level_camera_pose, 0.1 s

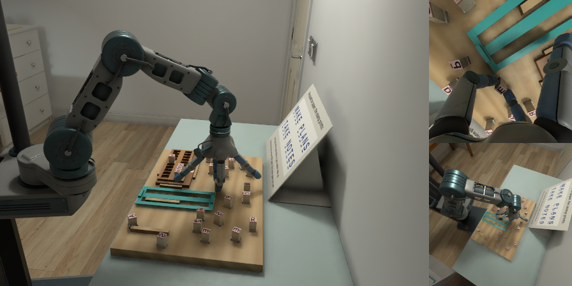R 30 579 936, 0 100 0, -12 0 99, 25, tips 0 -22 157, 124 0 138, 0 22 157, -124 0 138. Base. Camera 635, 1 43 90, 100 -3 0
R507645484500600500488500599025t500500500i500500500m500500500r500500500 B500500500

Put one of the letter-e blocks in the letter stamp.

R507645484500600500488500599017t500504500m500496500
